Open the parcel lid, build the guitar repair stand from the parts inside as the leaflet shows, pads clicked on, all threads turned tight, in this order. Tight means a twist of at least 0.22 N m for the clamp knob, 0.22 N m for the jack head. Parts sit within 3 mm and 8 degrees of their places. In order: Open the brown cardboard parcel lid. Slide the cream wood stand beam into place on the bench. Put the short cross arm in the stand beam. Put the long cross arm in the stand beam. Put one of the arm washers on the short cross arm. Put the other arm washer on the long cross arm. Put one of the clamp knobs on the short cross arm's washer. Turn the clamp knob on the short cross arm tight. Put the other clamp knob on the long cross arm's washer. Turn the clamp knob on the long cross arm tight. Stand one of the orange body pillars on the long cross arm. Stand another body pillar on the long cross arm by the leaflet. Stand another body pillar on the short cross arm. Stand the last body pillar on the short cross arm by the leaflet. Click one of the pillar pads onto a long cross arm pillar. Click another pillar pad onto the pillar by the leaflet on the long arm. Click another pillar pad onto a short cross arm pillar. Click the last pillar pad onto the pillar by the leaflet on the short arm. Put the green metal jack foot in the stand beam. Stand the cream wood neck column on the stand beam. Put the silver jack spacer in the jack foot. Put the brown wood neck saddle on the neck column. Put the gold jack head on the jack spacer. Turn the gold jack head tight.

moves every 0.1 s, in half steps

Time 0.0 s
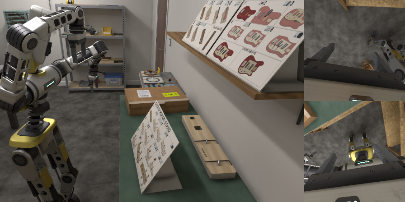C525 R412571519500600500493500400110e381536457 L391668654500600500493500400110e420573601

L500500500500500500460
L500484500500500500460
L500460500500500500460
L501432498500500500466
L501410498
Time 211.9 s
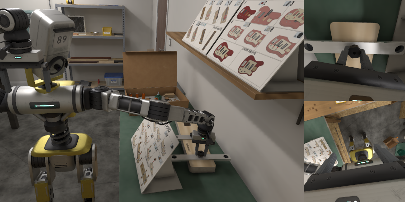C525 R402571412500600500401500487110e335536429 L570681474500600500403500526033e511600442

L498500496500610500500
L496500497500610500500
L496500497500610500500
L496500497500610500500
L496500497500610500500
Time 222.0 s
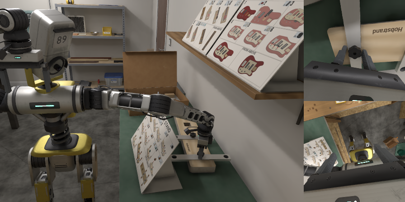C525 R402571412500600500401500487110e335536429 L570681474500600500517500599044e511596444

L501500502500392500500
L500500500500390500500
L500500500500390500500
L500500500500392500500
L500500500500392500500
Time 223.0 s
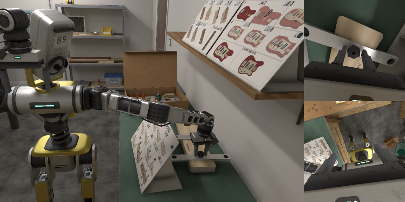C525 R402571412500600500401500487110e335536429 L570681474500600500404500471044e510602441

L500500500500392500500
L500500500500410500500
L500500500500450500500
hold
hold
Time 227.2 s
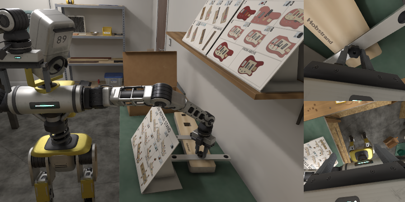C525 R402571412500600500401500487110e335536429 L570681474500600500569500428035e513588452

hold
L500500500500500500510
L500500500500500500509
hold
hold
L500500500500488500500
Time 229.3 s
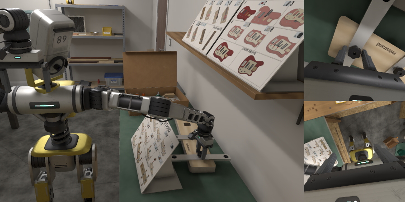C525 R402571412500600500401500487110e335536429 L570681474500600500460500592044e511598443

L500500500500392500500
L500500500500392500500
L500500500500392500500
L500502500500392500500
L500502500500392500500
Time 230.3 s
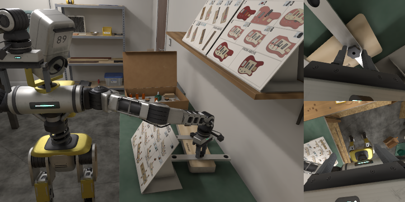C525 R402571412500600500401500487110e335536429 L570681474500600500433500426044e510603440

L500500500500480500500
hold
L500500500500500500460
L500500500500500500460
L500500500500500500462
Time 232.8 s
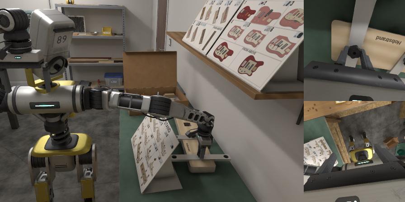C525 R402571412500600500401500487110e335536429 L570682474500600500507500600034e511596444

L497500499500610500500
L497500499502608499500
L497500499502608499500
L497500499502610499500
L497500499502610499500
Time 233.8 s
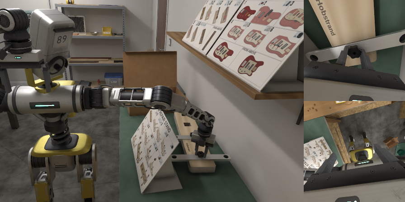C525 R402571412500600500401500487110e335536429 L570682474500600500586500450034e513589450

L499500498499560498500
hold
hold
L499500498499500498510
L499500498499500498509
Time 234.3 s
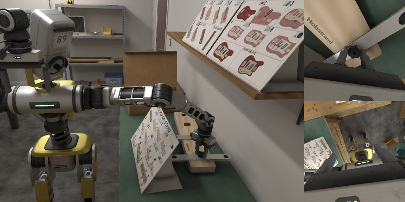C525 R402571412500600500401500487110e335536429 L570682474500600500570500429045e513588452

hold
L501500502500470500500
L501500502500428500500
L500500500500400500500
L498500501500392500500
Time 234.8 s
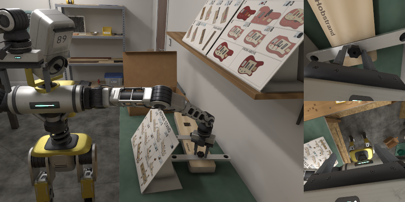C525 R402571412500600500401500487110e335536429 L570682474500600500594500466043e513590450

L501500502500392500500
L500500500500392500500
L500500500500392500500
L500500500500392500500
L500500500500392500500
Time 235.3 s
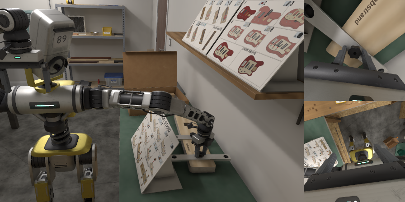C525 R402571412500600500401500487110e335536429 L570682474500600500578500562043e512594446

L500500500500392500500
L500500500500392500500
L500500500500392500500
L500500500500392500500
L500500500500392500500
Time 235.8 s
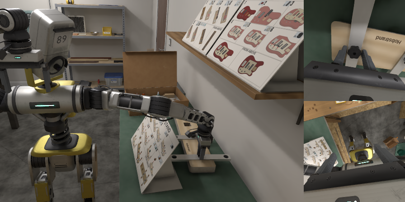C525 R402571412500600500401500487110e335536429 L570682474500600500489500599043e511597443

L500500500500392500500
L500500500500392500500
L500500500500392500500
L500500500500392500500
L500500500500392500500
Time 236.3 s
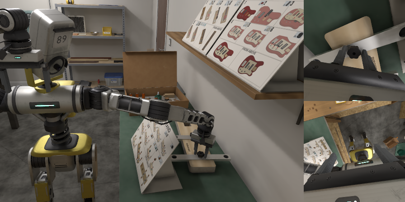C525 R402571412500600500401500487110e335536429 L570682474500600500410500544043e511600442

L500500500500392500500
L500500500500392500500
L500500500500392500500
L500500500500392500500
L500500500498392501500
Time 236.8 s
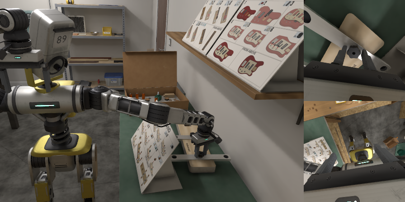C525 R402571412500600500401500487110e335536429 L570681474501600500415501447043e510603440

L500500500498420501500
L500500500500462500500
hold
L500500500500500500460
L500500500500502500460
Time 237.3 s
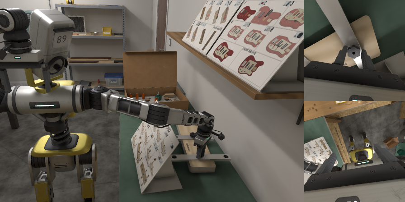C525 R402571412500600500401500487110e335536429 L570681474501600500440500420034e510604440

L497500499500502500466
hold
hold
L499500498500528500500
L499500498501572502500
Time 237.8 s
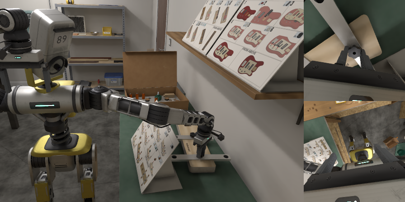C525 R402571412500600500401500487110e335536429 L570682474501600500428500430034e510603440

L499500498501600502500
L499500498500608500500
L497500499500608500500
L497500499500608500500
L499500498500608500500
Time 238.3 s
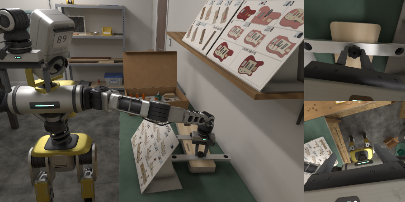C525 R402571412500600500401500487110e335536429 L570682474501600500403501522034e510601441

L499500498500610500500
L499500498500610500500
L497500499501608502500
L497500499500608500500
L497500499500608500500
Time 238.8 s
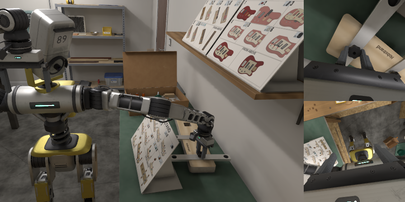C525 R402571412500600500401500487110e335536429 L570682474500600500468501595034e511598443

L497500499500608500500
L497500499500610500500
L497500499500610500500
L497500499500608500500
L499500498502608499500
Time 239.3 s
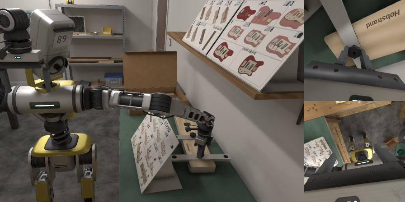C525 R402571412500600500401500487110e335536429 L570682474500600500563500578034e512595445

L499500498502608499500e503492505
L499500498500610500500
L497500499500610500500
L497500499500610500500
L499500498500612500500
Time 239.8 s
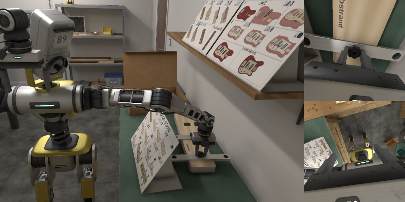C525 R402571412500600500401500487110e335536429 L570682474500600500600500491034e512592448

L500500500500474500500
hold
hold
hold
hold
L500500500500512500500
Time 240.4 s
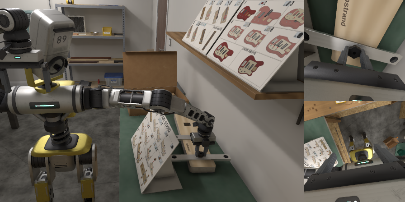C525 R402571412500600500401500487110e335536429 L570682474500600500599500511032e512592448

L500500500500524500500
L500500500500536500500
L500500500500540500500
L500500500500530500500
hold
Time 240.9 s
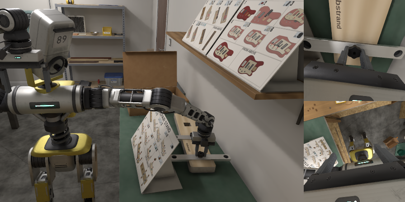C525 R402571412500600500401500487110e335536429 L570682474500600500600500492032e512591448

hold
L500500500500510500512
hold
hold
hold
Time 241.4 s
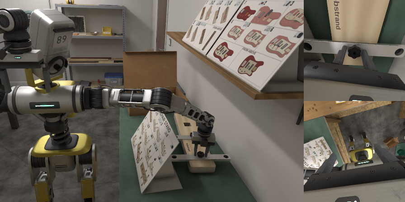C525 R402571412500600500401500487110e335536429 L570682474500600500599500488044e512591449

hold
hold
L499474503500496500500
L499450512502492499500
L498450530510500493500
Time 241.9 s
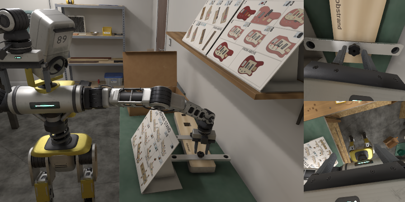C525 R402571412500600500401500487110e335536429 L570676475501600501600500490044e512588448

L497462554519510485500
L498474567525514482500
L499482573526514481500
L497484574526514481500
L497484574528516480490
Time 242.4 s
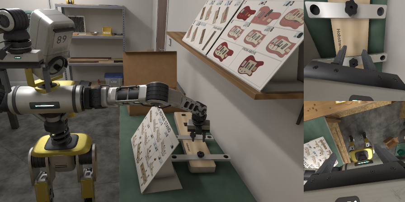C525 R402571412500600500401500487110e335536429 L569669492517596521597488477044e508582443

L499482573527516479500
L499482573525516480500
L498482576525516480500
L499482573526514481500e504446566
L497484563524512485500e502436592
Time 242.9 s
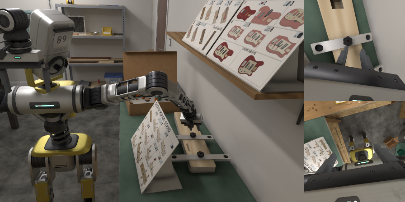C525 R402571412500600500401500487110e335536429 L568664513538583539589478459034e507572452

L498488551520510487500e494442603
L497490545517510486500e496458598
L498490539516508487500e494474578
L500490534512508489500e495488555
L501494522509504495500e497496529
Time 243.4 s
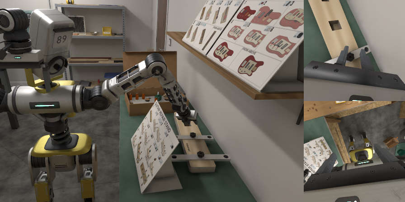C525 R402571412500600500401500487110e335536429 L567661525551572548582476448034e506562475

L501496506504502498500e500500509
L500500500
L500500500
hold
B494500500
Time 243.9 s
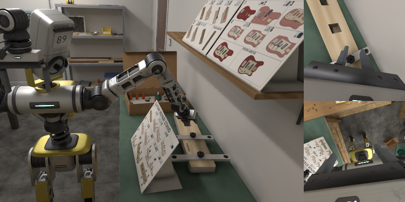C525 R402571412500600500401500487110e335536429 L567661526552570548581476447034e506562476

B484500500
B471500499
B460500498
B450500498
B443500498
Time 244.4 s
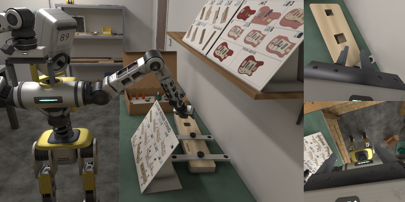C525 R400571428500600500401500487110e332536446 L565661541552570548581476446034e504562492

B438500498
B436500498
B436500498
B439500498
B444500498
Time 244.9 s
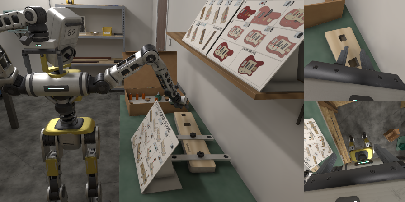C525 R394571463500600500401500488110e328536481 L561661574553570548581476446034e499562525

B452500499
B461500499
B472500499
B484500499
hold
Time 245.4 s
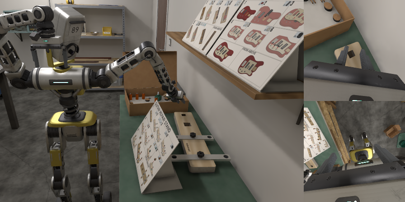C525 R392571482500600500401500488110e325536500 L559661593553571547580476446034e497562544

hold
hold
hold
hold
hold
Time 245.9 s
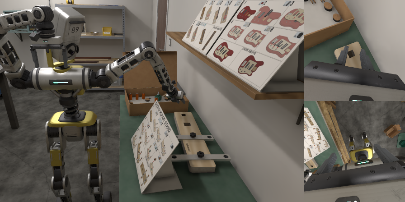C525 R392571481500600500401500488110e325536500 L559661592553570547580476446034e497562543

hold
L485502518499500503500e498498505
L468506536499500507500e499498507
L456508548499500510500e499500507
L454508553499498510500e503504505
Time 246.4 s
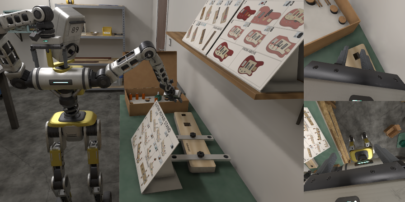C525 R392571481500600500401500488110e325536500 L553662598550573547581479446034e497562545

L452508557499498510500e505506504
L453506556499500510500e507510505
L451508555499500510500e507512505
L445508561500498512500e511518508
L440510568499498514500e515526510
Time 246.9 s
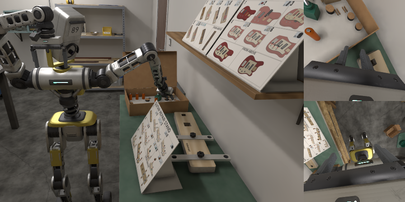C525 R392571481500600500401500488110e325536500 L539664614542578546583487447034e498565547

L435510573499500514500e518534513
L434512574498500513500e524548510
L435510573498498513500e530564504
L441508570499498514500e532580500
L450508558500498512500e527580503
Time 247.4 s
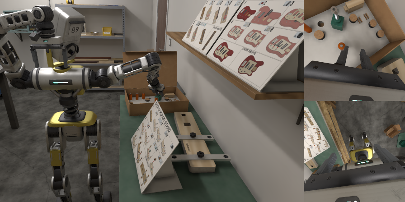C525 R392571481500600500401500488110e325536500 L521667633531584545585497447034e505580549

L461506545499500507500e518568508
L476502527500500504500
L490500510
hold
hold
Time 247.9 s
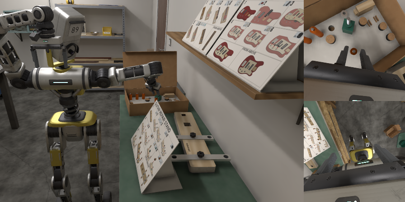C525 R392571481500600500401500488110e325536500 L515667639528585545585500448034e508589550

hold
hold
L502522499
L503544498e505532502
L502550499e506540506
L500540500e503530510
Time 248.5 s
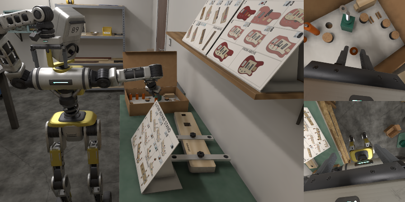C525 R392571481500600500401500488110e325536500 L516675639528585545585500448034e509595551

L500532500e502520503
L500526500e500514509
L500514500e500506504
hold
hold
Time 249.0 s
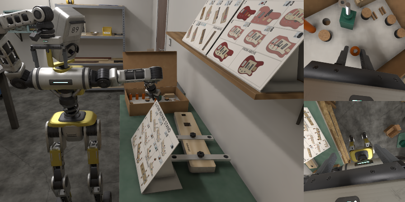C525 R392571481500600500401500488110e325536500 L516680639528585545585500448034e509598552

hold
hold
hold
L500500500500500500466
hold
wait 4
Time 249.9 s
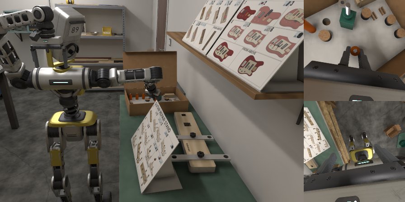C525 R392571481500600500401500488110e325536500 L516680639528585545585500448024e509598552

L500472500
L500442500
L500412500
L500396500
L500390500
